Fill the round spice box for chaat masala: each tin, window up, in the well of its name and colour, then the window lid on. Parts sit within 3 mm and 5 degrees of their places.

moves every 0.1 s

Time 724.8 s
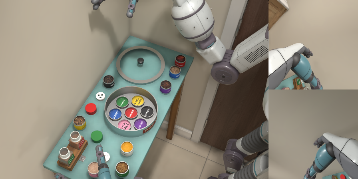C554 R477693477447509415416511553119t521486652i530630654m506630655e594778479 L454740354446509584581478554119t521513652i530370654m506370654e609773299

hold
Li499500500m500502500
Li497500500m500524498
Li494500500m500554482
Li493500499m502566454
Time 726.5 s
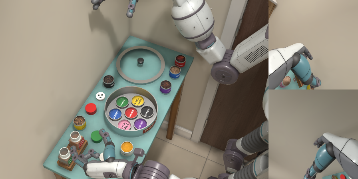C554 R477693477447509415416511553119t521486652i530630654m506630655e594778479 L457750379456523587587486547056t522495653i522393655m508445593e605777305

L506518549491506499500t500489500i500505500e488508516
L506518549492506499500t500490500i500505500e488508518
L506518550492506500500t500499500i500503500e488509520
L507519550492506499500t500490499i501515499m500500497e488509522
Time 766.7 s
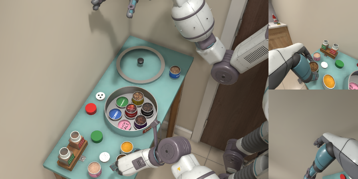C554 R477694476448509415416511553119t521486652i530630654m506630655e594778479 L484789378472587542583500556026t521475653i522411654m509446585e584752273

L499472541500494500500e477536546
L499485551500494500500m500500496e477544561
L499492555500494500500e478542567
L499496555499494500500e479536569
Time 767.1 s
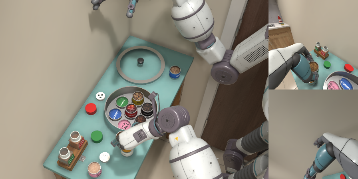C554 R477694477447509415416511553119t521486652i530630654m506630655e594778479 L483780401468586539577500564026t522475653i522411654m509446580e575769297

L499497555500494500500m500499498e481529568
L500500554500493500500e484524567
L500501554500494500500e486519566
L500501554500494500500e487515564
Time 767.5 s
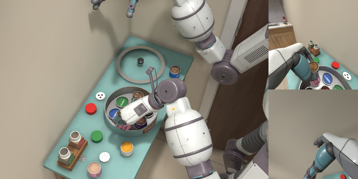C554 R477693477447509415416511553119t521486652i530630654m506630655e594778479 L483780424464587535570500571027t522475653i522411654m509445579e567780326

L500502554500494499500e488511563
L500503553500494499500e491507561
L499502552500493500500e493503559
L500504545500494500500e495501551
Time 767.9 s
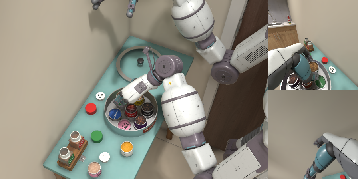C554 R477693477447509415416511553119t521486652i530630654m506630655e594777479 L483781447461587531563500578027t522475653i522411654m509445579e563783353

L500505536501495500500e498500539
L500506523501497500500
L500503510
L500503501500500500500
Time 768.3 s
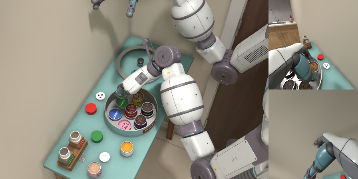C554 R477693477447509415416511553119t521486652i530630654m506630655e594778479 L483783455460587530560500580027t522475653i522411654m509445579e563783364

L500501499
hold
hold
L498509499
L497519498
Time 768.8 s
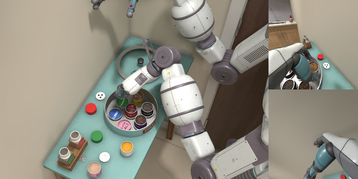C554 R477693477447509415416511553119t521486652i530630654m506630655e594778479 L482785455460587530560500580027t522475653i522411654m509445579e563783364

L498525498e506503492
L499525499e506502493
L500522500e506502494
L500518500e505501496
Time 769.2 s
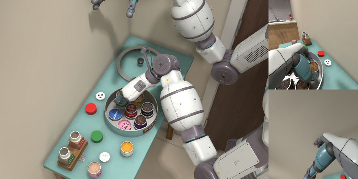C554 R477693477447509415416511553119t521486652i530630654m506630655e594778479 L482795454460587530560500580027t522475653i522411654m509445579e566784361

L500513500e504501497
L500508499e502501498
hold
L500501500
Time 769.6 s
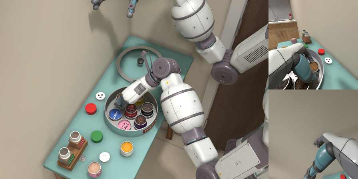C554 R477693477448509415416511553119t521486652i530630654m506630655e594778479 L482799454460587530560500580027t522475653i522411654m509445579e567784360

hold
hold
L500501500t501487498i502511498
Lt500496500i500504500
Lt500501500i499500500
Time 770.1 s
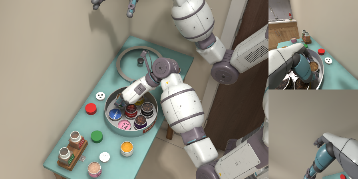C554 R477693477448509415416511553119t521486652i530630654m506630655e594778479 L482799454460587530560500580028t523475653i522410655m509445579e567784360

Li499500500
Lt500501500i500500499
Lt500501500i500499500
Lt500503500i500497500
Lt500507500i500493500m500501504
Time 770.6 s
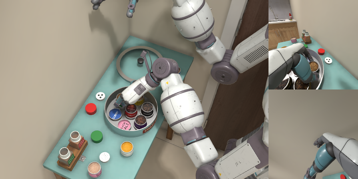C554 R477693477448509415416511553119t521486652i530630654m506630655e594778479 L482800454460587530560500580031t522478653i522408654m509445579e567784360

Lt499507500i500493500m500501508
Lt499504500m500502509
Lm500500508
Lm500499506
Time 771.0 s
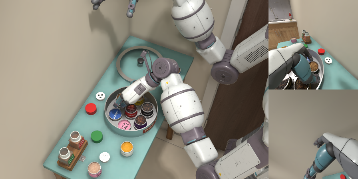C554 R477693477447509415416511553119t521486652i530630654m506630655e594778479 L482800454460587530560500580039t522484653i522401654m509447588e567784360

L500498500
L500489500m500500503
L499478498
L497470489500503500500e489496492
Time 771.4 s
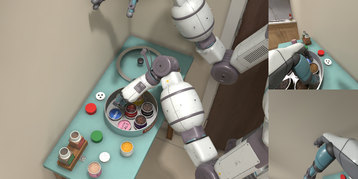C554 R477693477448509415416511553119t521486652i530630654m506630655e594778479 L482796454460587530560500580040t521484653i522401654m509446593e566784361

L494468478499506500500e486495477
L490477464499510499500e488494458
L487488454499513499500e492492443
L486497449499514499500e496490434
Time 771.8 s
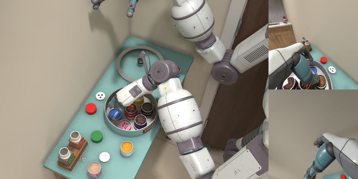C554 R477693477448509415416511553119t521486652i530630654m506630655e594778479 L478785440465587534570500571040t521484653i522401654m509446593e561781345

L486500448499513500500e498486433
L486501449499512500500e500482433
L486502450499512499500e502477434
L486503450499512499500e503473435
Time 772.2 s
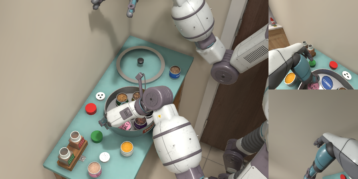C554 R477693477448509415416511553119t521486652i530630654m506630655e594778479 L473785421472588538581501559040t521484653i522401654m509446593e561774316

L486505449499512499500e504468435
L486506449499512499500e504464436
L485504450499512500500e504459439
L485506450499512500500e504455441
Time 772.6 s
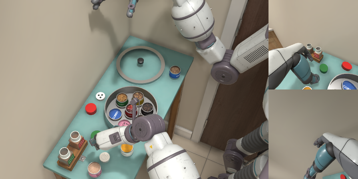C554 R477693477448509415416511553119t521486652i530630654m506630655e594778479 L466787397481590540591501541040t521484653i522401654m509446593e562759289

L485505450499512499500e503451445
L486507452499513499500e502448450
L486506455499513500500e500447457
L489507463499511499500e498455467
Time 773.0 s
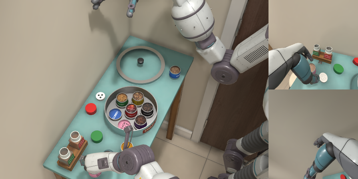C554 R477693477448509415416511553119t521486652i530630654m506630655e594777479 L460790377490590541597501523040t521484653i522401654m509446593e562737268

L491507472500508499500e497466478
L494506485500505500500
L497502496500502500500
hold
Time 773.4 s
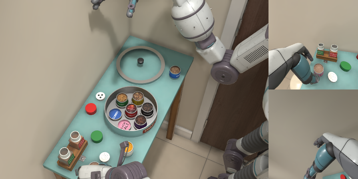C554 R477693477447509415416511553119t521486652i530630654m506630655e594778479 L458792369494591542599500514040t521484653i522401654m509446593e561727262

hold
hold
L500506503
L499511507
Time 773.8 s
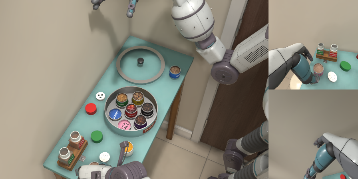C554 R477693477448509415416511553119t521486652i530630654m506630655e594778479 L458793370494591542599500515040t521484653i522401654m509446593e561729262

L498514511
L498514512
L499513509
L499509507
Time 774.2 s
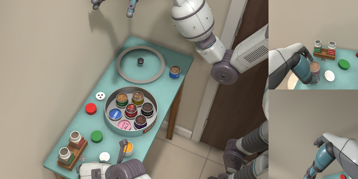C554 R477693477447509415416511553119t521486652i530630654m506630655e594778479 L457799374494591542599500515040t521484653i522401654m509446593e562736267

hold
hold
hold
Lt500496500i500503500
Lt500493500i500507500
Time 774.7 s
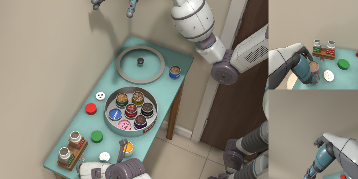C554 R477693477447509415416511553119t521486652i530630654m506630655e594778479 L457800375494591542599500515039t521483653i522401654m509446593e561737268

Lt500490500i500510500
Lt500489500i501511500
Lt500490500i501510500
Lt500497499i500504499m500500499
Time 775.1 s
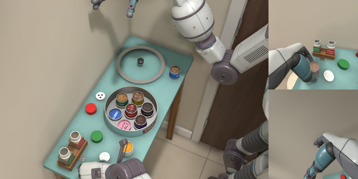C554 R477693477448509415416511553119t521486652i530630654m506630655e594778479 L457800375494591542599500515027t521475654i522409655m509446593e561737268

Lt501492498i501510498m500500496
Lt501486497i502515497
L500494500m500500496
L500483500t501483497i502517497m500500496
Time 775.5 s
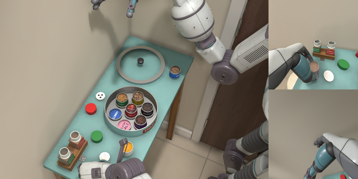C554 R477693477448509415416511553119t521486652i530630654m506630655e594778479 L457798375494591542599500515026t521475653i522410654m509446588e561737268

L503472506500502500500m500500496
L508465516500506500500m500500496
L514468527500511500500m500500496e484486498
L519478538500514500500e483494504
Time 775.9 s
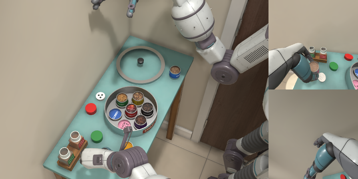C554 R477693477447509415416511553119t521486652i530630654m506630655e594778479 L462785383498591542600500504026t521475653i522411655m509446583e557731266

L523488544500516500500m500500496
L524492547501516500500
L524495547501515499500
L525497547501515499500m500498498
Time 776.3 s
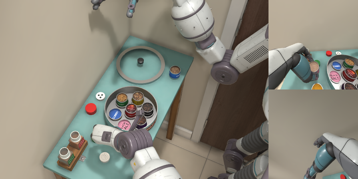C554 R477693477447509415416511553119t521486652i530630654m506630655e594778479 L472782403508591541598500481026t521475653i522411655m509446580e551736272

L524498546500516500500
L523499544500516500500
L519500539501514500500
L515503531501512500500
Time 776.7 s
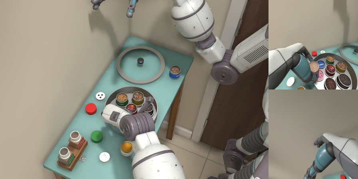C554 R477693477447509415416511553119t521486652i530630654m506630655e594778479 L482782421516591538592500460027t521475653i522411655m509444579e545742282

L510505519501508499500
L504503508
L501502501500501500500
hold
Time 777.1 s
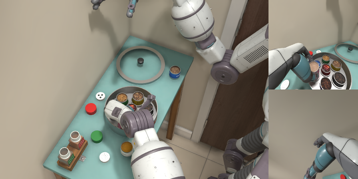C554 R477693477448509415416511553119t521486652i530630654m506630655e594778479 L484784424519591538589500455027t521475653i522411655m509444579e543744286

hold
hold
L498509500e501500500
L497519500e503503501
L498526500e506507502
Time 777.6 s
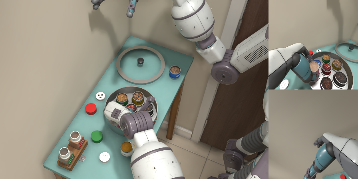C554 R477693477447509415416511553119t521486652i530630654m506630655e594777479 L483787424519591538589500455027t521475653i522411655m509444579e543745286

L500528500e507509503
L500523500e506507502
L499517500t502482497
L499512500
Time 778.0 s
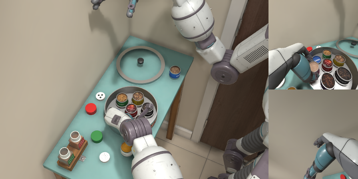C554 R477693477447509415416511553119t521486652i530630654m506630655e594778479 L483797424519591538589500455027t521475653i522411655m509444579e545748287

L500509500
L500505500
hold
hold
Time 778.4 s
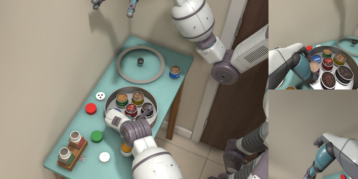C554 R477693477447509415416511553119t521486652i530630654m506630655e594778479 L483799424519591538589500455027t522475653i522411655m509444579e546748287

hold
Lt501487498i502512498
Lt500496499i500504499
Lt500501500i500499500
hold
Li500499500
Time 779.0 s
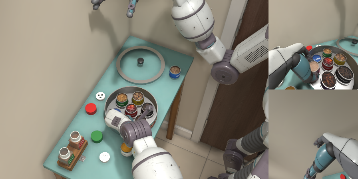C554 R477693477448509415416511553119t521486652i530630654m506630655e594778479 L483800424519591538589500455030t523477653i522409655m509444579e546748288

Lt500501500
Lt500503500i500497500
Lt500504500i499496500
Lm500500501
Lt499500500m500501506
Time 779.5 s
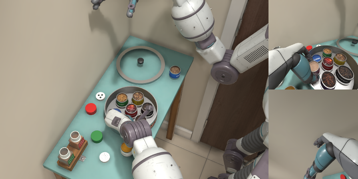C554 R477693477447509415416511553119t521486652i530630654m506630655e594778479 L483800424519591538589500455036t522481653i521405655m509444579e546749288

L500498500m500500507
L501489500m500500507
L502478502500501500500m500500507
L507474511500506500500m500501506
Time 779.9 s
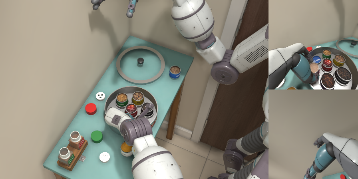C554 R477693477448509415416511553119t521486652i530630654m506630655e594778479 L483795425519591538589500455035t522480653i521405655m509445588e545747287

L514476522500512500500m500501505
L520484532500516500500
L523491537500518500500
L525495540500519499500
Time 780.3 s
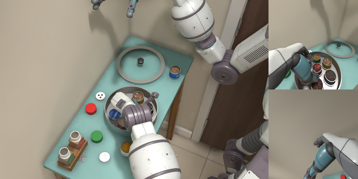C554 R477693477447509415416511553119t521486652i530630654m506630655e594778479 L492788437526591533577500437034t522480653i521405655m509446592e537747294

L527497541500519499500
L528498542501519500500
L528499543501519500500
L529499544500519500500
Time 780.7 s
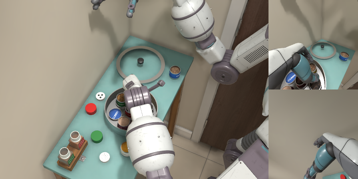C554 R477693476447509415416511553119t521486652i530630654m506630655e594778479 L504787454534591524557500418034t522480653i521405655m509446592e529751309

L529500544500519500500
L529501544500518499500
L529501543500518499500
L529501541501518500500
